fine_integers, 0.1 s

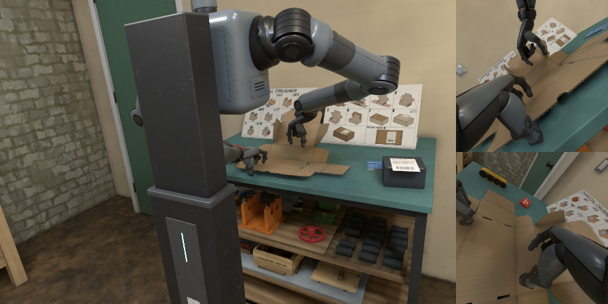R 554 -50 89, 1 0 -100, 53 85 0, 34, tips 17 11 124, 27 80 125, 6 44 75, -13 40 66. L 390 62 19, 44 -7 -89, -88 14 -45, 28, tips 17 -16 107, 27 -78 109, 6 -44 75, -13 -40 67. Base. Camera -665 -506 482, 79 53 -30, 53 -84 -10
55379,-5026,8946,8659,30110,-27,3408,1718,1148,12383,2657,8020,12504,560,4392,7486,-1312,4034,6641,39020,6229,1874,-18148,21264,-5064,2819,1710,-1593,10745,2679,-7751,10884,560,-4373,7521,-1311,-4033,6692,0,0,0

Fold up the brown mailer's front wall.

53049,-5106,5732,5606,30868,-134,3429,1712,1180,12381,2663,7976,12504,560,4401,7462,-1314,4033,6650,39063,6216,1841,-18143,21260,-5075,2892,1704,-1576,10721,2665,-7705,10891,560,-4376,7550,-1312,-4035,6721,-2,0,-3
